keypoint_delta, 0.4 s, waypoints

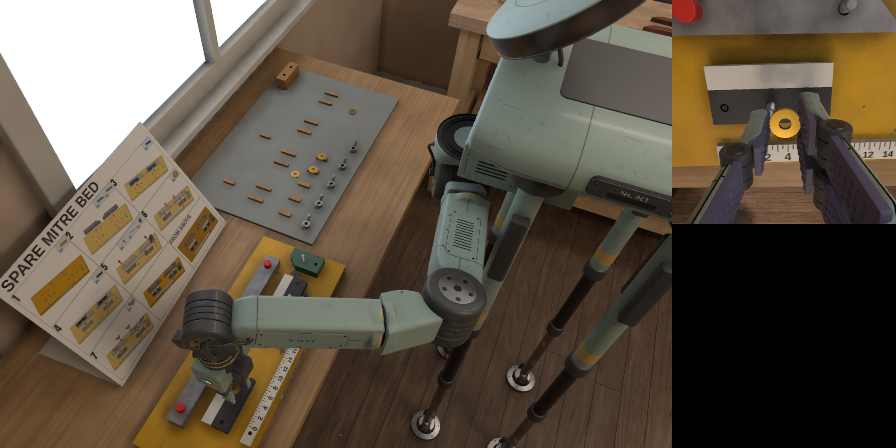R -173 924 362, 0 100 1, 42 -1 91, 19. Base. Camera 1007, 1 79 61, 100 -1 0

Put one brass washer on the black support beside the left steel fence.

R497509489507500517491501482 B500500500
